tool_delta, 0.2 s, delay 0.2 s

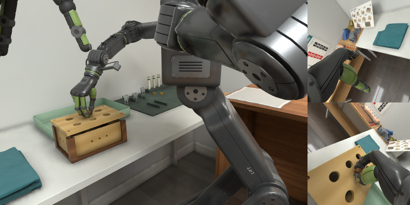R -260 296 799, -2 100 -3, -44 -4 -90, 9, tips 14 33 124, 23 58 125, 5 57 125, -10 43 56, -22 42 51. L -160 18 330, 1 100 0, 99 -1 12, 96, tips 15 12 123, 21 -106 124, 4 -106 125, -13 -107 122, -28 -104 102. Base. Camera 1192, -1 31 95, 100 3 0

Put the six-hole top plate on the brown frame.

R501499509500500500491t501516495i498490497m500494497r500500500l500500500 L500500500 B500500500
